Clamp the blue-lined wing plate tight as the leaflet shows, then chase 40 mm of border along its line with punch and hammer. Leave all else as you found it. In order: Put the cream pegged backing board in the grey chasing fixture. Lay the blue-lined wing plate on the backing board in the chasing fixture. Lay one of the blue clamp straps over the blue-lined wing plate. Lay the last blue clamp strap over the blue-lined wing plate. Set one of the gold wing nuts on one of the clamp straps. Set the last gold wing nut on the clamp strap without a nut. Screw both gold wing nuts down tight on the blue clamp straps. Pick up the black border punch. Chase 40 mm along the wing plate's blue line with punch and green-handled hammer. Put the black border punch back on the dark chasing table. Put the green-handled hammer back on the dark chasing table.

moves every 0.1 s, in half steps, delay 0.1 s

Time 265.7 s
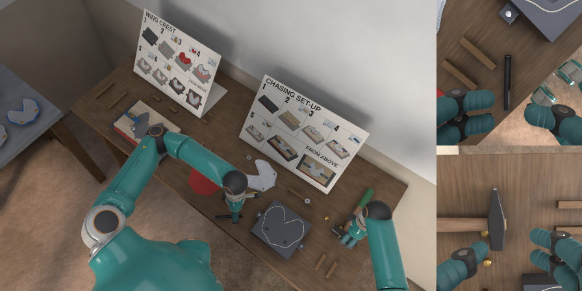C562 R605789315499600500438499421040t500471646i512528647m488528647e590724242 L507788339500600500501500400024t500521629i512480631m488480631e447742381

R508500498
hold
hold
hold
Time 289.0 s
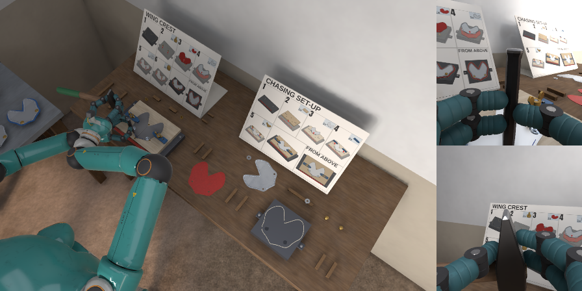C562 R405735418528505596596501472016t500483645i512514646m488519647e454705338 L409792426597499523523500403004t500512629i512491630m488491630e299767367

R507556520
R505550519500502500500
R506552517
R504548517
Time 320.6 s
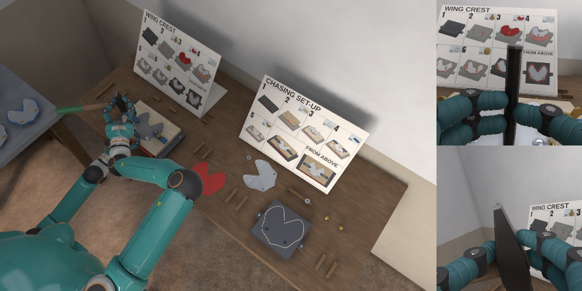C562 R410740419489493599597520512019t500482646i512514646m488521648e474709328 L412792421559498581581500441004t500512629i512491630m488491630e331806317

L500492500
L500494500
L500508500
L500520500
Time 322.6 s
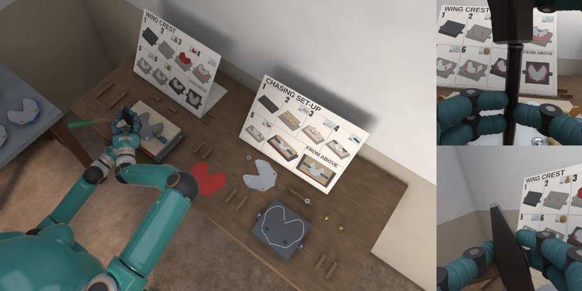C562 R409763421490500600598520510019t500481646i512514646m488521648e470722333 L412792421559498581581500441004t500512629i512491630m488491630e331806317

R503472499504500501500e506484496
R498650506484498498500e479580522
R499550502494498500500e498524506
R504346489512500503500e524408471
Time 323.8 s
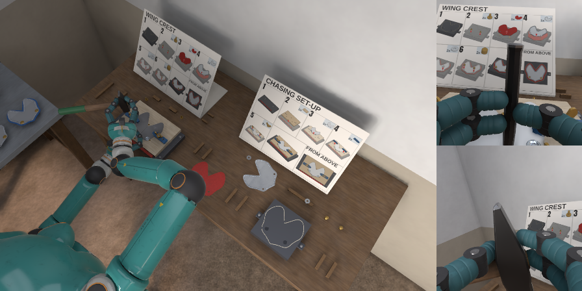C562 R412740419489493599597520512019t500482646i512514646m488521648e475708327 L414792421558498581581500442004t500512629i512491630m488491630e333806316

hold
hold
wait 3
R499502502
hold
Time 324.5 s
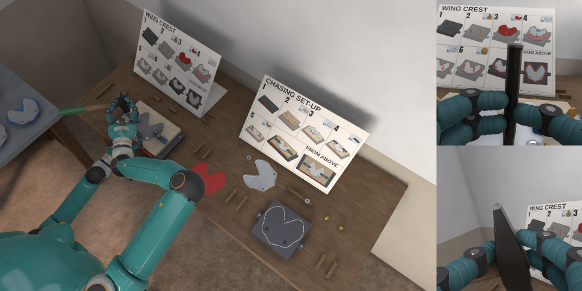C562 R412740419489493599597519512019t500482646i512514646m488521648e475708327 L414792421559498581581500441004t500512629i512491630m488491630e333806316

R502500501
hold
hold
R499640508486500499500
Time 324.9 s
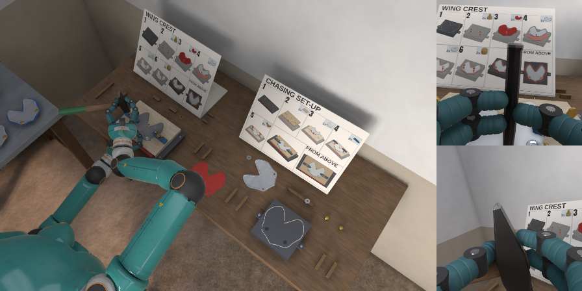C562 R412740419490493599597520512019t500482646i512514646m488521648e475709327 L414792421559498581581500441004t500512629i512491630m488491630e333806316

R499736513475500497500e467626539
R501564503494500500500e492530510 Le492502503
R503370488508500501500
R501472496502500501500
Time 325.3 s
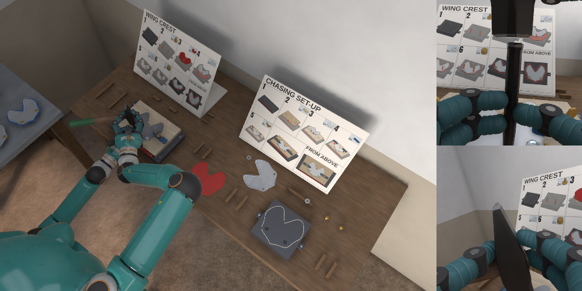C562 R412758420490499599598519510019t500482646i512514646m488521648e472720331 L414792421559498581581500441004t500512629i512491630m488491630e333806317

R500650506484500498500
R501552503494500500500e494524509
R504370491510500502500e518416477
R501472498504500501500e504482495
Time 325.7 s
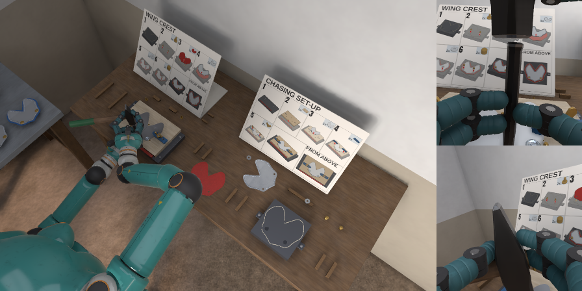C562 R412758420490499599598519510019t500482646i512514646m488521648e472720331 L414793421559498581581500441004t500512629i512491630m488491630e332806317

R498648506484500498500e479580522
R501550503494500500500e497526507
R506370491510500502500e523420475
R503470499504500501500e504484495
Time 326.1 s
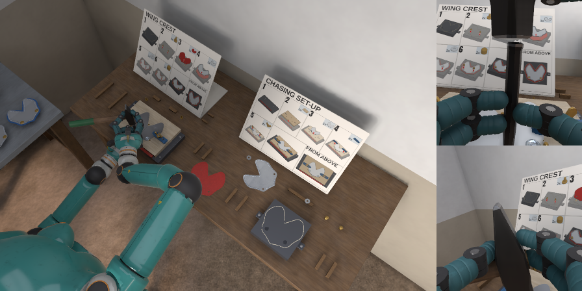C562 R412758420490499599598519510019t500482646i512514646m488521648e472720331 L415793421559498581581500441004t500512629i512491630m488491630e332806317

R498648506484500498500e477580521
R499550502494500500500e497526507
R504370491509500504500e523422475
R501472498502500501500e504484495
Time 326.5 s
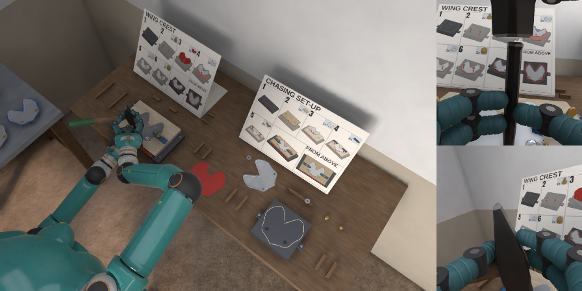C562 R412758420490499599598519510019t500482646i512514646m488521648e472720331 L415793421559498581581500441004t500512629i512491630m488491630e332806317

R498646506484500496500e477576521
R501552503494500500500e497526507
R506346491511500504500e524410471 L499508504
R504330491518498503500e523410468 L499500502
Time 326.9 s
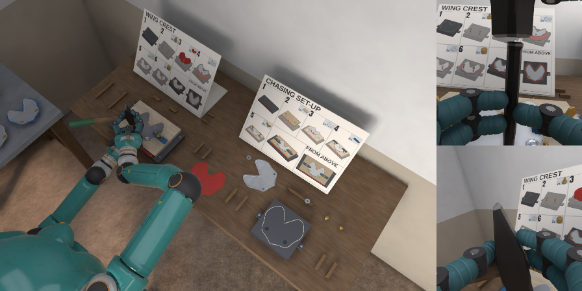C562 R412757420490499599598519510019t500482646i512514646m488521648e472720331 L415793421559498581581500441004t500512629i512491630m488491630e332806317

R498424493508498501500 L498492499
R500498500499500502500 L499490502
L499492502
L500508500
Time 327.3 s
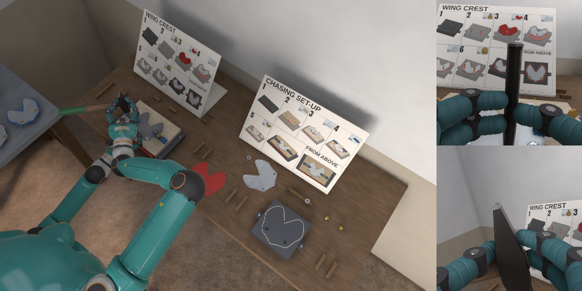C562 R412740419489493599597520512019t500482646i512514646m488521648e475709327 L414791421558499581581500442004t500512629i512491630m488491630e332806317

L499518497
L499514497
L500510500
hold
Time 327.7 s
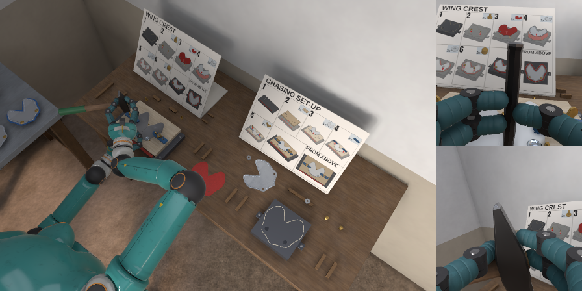C562 R412740419489493599597520512019t500482646i512514646m488521648e475708327 L414793421559498581581500441004t500512629i512491630m488491630e332806317

R500502500
hold
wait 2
R499522502497500501500 L500512500
R501640509486500499500
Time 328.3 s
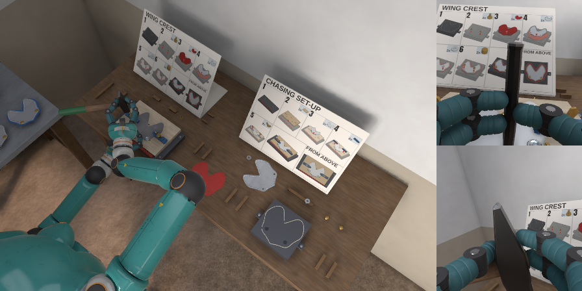C562 R412740419489493599597520512019t500482646i512514646m488521648e475709327 L414793421559498581581500441004t500512629i512491630m488491630e332806317

R499722513476500495500
R501550503494500500500e494524509
R503370486509500504500e518416475
R501472496504500501500e504482495
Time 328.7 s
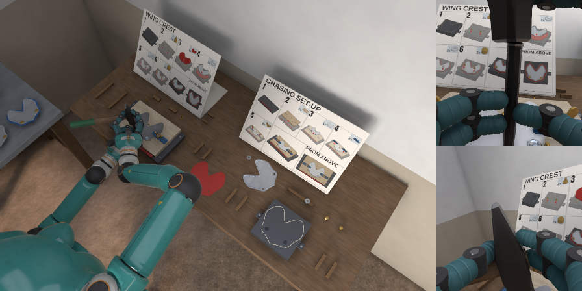C562 R412762420489501599597520510019t500482646i512514646m488521648e473720331 L414793421559498581581500441004t500512629i512491630m488491630e332806317

R499646508484500498500e479578522 L498512499
R501552503494500500500e497526507
R506370490510500502500 Lt500484487i500514491
R503470499503500499500
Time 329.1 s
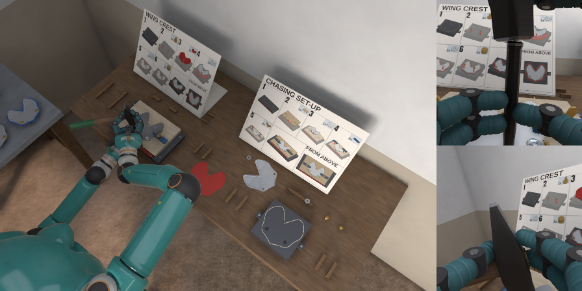C562 R412762420489501599597520510019t500482646i512514646m488521648e472720331 L414793421559498581581500441004t500512630i512491630m488491630e332806317

R500648506484500498500
R499550502494500500500e494524509
R504370491509500504500e518416477
R501472498504500501500e504482495
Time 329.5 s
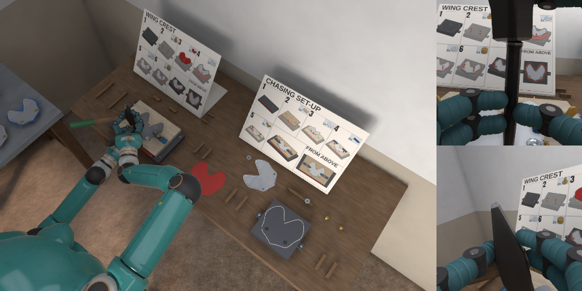C562 R412762420490501599598520510019t500482646i512514646m488521648e473720331 L414793421559498581581500441004t500512629i512491630m488491630e332806317

R500648506484500498500e479580522
R501548503494500500500e497524507
R504348489512500503500e524410471
R504330491518500503500 L497502501
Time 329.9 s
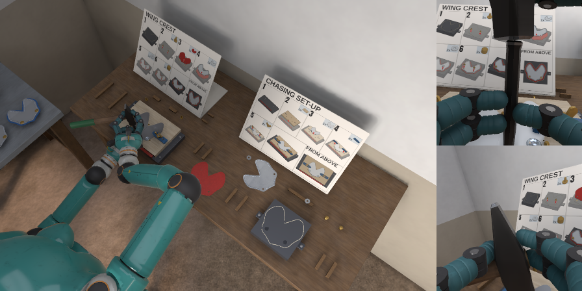C562 R412762420490501599597520510019t500482646i512514646m488521648e472720331 L414793421559498581581500441004t500512629i512491631m488491630e332806317

R503422493 L498492499
R507498498 L507490498500506500500
R506496500 L515492500500510500500
R505498498 L510508497500508500500
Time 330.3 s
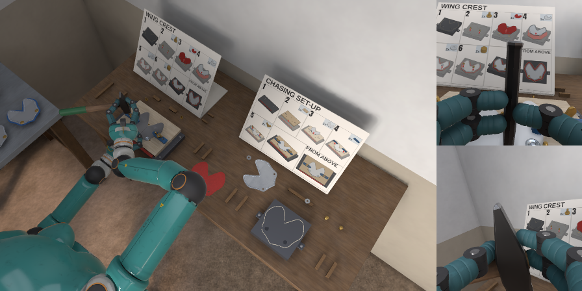C562 R413741419490493599597520512019t500482646i512514646m488521648e476709327 L415792421560499580580500440004t500512629i512491630m488491630e331806318

R505500498 L503516497
L499514497
hold
hold
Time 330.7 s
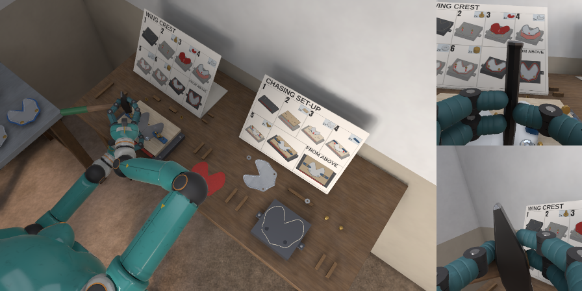C562 R414740418490493599597520512019t500482646i512514646m488521648e477708326 L416793420563498578578500437004t500512629i512491630m488491630e329806320

hold
L500512500
R499522502498500499500 L500514500
R499640508486500497500
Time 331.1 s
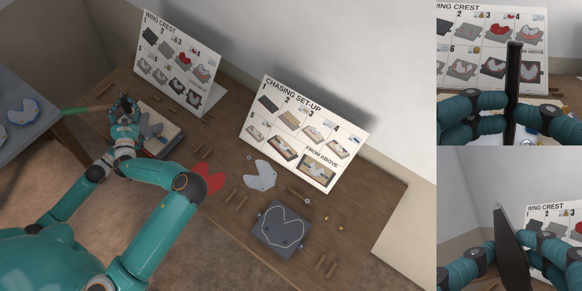C562 R414741418490493599597520512019t500482646i512514646m488521648e477709326 L416793420563498578578500437004t500512629i512491630m488491630e329805320

R500724511475500497500e472618538
R501552503494498500500e494524509
R504372489510498502500e521420474
R501472498504500501500
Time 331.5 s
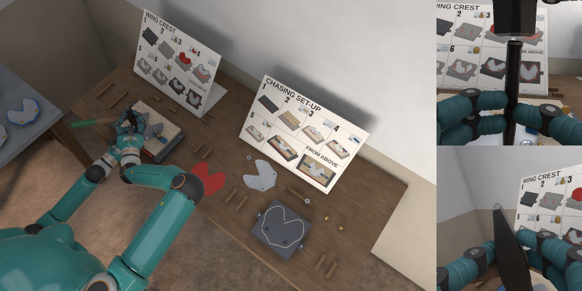C562 R414758419489499599597519511019t500482646i512514646m488521648e474720330 L416793420563498578578500437004t500512629i512491631m488491630e329805321

R498646506484500498500
R502546501494500500500
R506370490510500502500e519418473
R501470498504500501500
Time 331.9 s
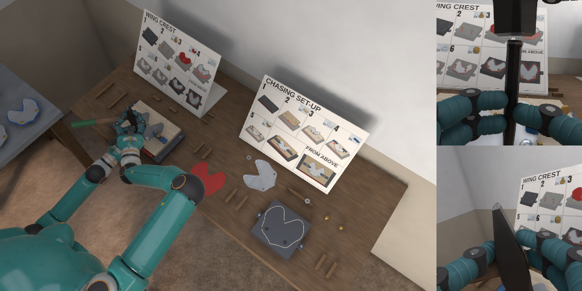C562 R414758419489499599597519511019t500482646i512514646m488521648e474720330 L416793420563498578578500437004t500512629i512491631m488491630e329806320

R497644507484500498500
R501550503494500500500
R506370491510500502500e520420476
R503470497502500501500e503480497
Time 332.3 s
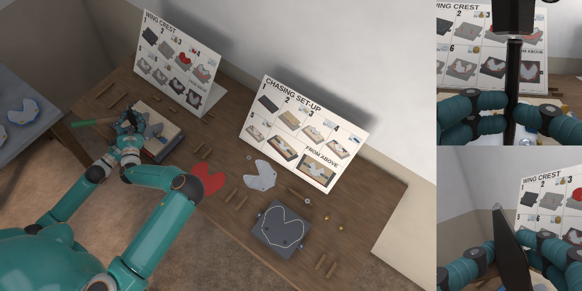C562 R414758420489499599597519511019t500482646i512514646m488521648e474720330 L416793420563498578578500437004t500512629i512491631m488491630e329805320

R498646506484500498500e476576523
R499548502496500500500e494524509
R504370491510500502500
R501472498502500501500
